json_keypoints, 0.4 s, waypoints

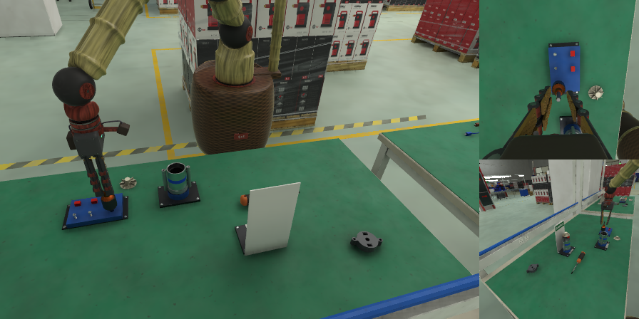R 563 -468 122, 0 0 -100, -100 -5 0, 35. Base. Camera 1233 -266 677, -77 20 -60, 22 98 4
{"arm": {"points": [562.8, -467.7, 241.7, 590.0, -466.2, 121.7, 535.6, -468.9, 121.7]}, "base": [0.0, 0.0, 0.000]}

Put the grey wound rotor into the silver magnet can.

{"arm": {"points": [563.7, -467.6, 227.0, 580.2, -466.8, 107.0, 547.7, -468.4, 107.0]}}
